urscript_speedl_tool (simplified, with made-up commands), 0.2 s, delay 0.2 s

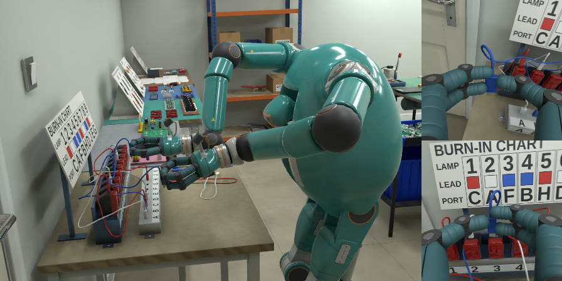R -247 371 1184, -99 1 -12, -12 1 99, 4, tips 0 -12 129, 12 7 132, -12 11 131. L -140 391 1010, -95 23 -20, -23 -13 96, 7, tips 0 14 129, 12 -7 131, -12 -13 130. Base. Camera 587, -1 29 96, 100 4 0

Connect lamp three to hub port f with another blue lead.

right: speedl(in_tool([-0.069, 0.001, 0.085, 0.00, 0.00, 0.00]), a=5)
right: rq_move(255)
right: set_thumb([0.000, 0.000, 0.000])
right: set_index([0.000, 0.000, 0.000])
right: set_middle([0.000, 0.000, 0.000])
left: speedl(in_tool([-0.007, 0.000, 0.010, -0.01, 0.12, 0.14]), a=5)
left: rq_move(255)
left: set_thumb([0.000, 0.000, 0.000])
left: set_index([0.000, 0.000, 0.000])
left: set_middle([0.000, 0.000, 0.000])
set_base([0.000, 0.000, 0.00])
